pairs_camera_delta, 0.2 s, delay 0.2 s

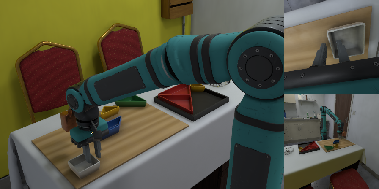R -159 202 997, 5 89 46, -76 33 -56, 26. Camera 672, -4 -89 -46

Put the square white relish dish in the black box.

position x=+0 y=+0 z=+0 grip=-26
